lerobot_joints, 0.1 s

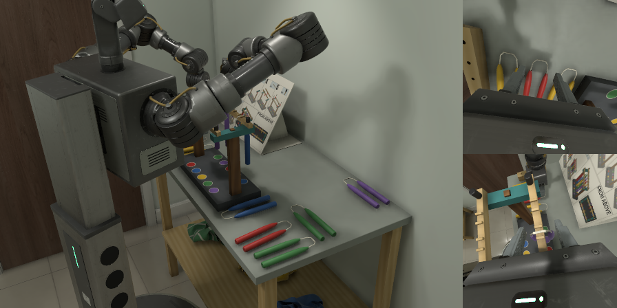R joints 120 24 -113 131 -30 -10 -57, 435 5 264, 21 63 -75, 95 -30 1, 58. L joints 103 26 -127 99 -58 7 -37, 534 239 60, 0 0 -100, -29 -96 0, 58. Torso joints 720. Base. Camera -570 -1146 904, 59 65 -48, 72 -69 -4
{"right_j1.pos": 119.5, "right_j2.pos": 24.2, "right_j3.pos": -113.3, "right_j4.pos": 130.7, "right_j5.pos": -30.1, "right_j6.pos": -9.6, "right_j7.pos": -57.1, "right_grip.pos": 53, "left_j1.pos": 102.8, "left_j2.pos": 26.4, "left_j3.pos": -126.9, "left_j4.pos": 98.7, "left_j5.pos": -57.6, "left_j6.pos": 6.7, "left_j7.pos": -36.6, "left_grip.pos": 53, "t1.pos": 719.7, "forward.pos": 0.0, "left.pos": 0.0, "turn_left.pos": 0.0}

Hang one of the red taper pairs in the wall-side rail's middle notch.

{"right_j1.pos": 119.7, "right_j2.pos": 24.4, "right_j3.pos": -113.2, "right_j4.pos": 130.9, "right_j5.pos": -30.2, "right_j6.pos": -9.4, "right_j7.pos": -57.0, "right_grip.pos": 53, "left_j1.pos": 102.6, "left_j2.pos": 26.3, "left_j3.pos": -126.9, "left_j4.pos": 98.6, "left_j5.pos": -57.5, "left_j6.pos": 6.6, "left_j7.pos": -36.7, "left_grip.pos": 53, "t1.pos": 719.7, "forward.pos": 0.0, "left.pos": 0.0, "turn_left.pos": 0.0}
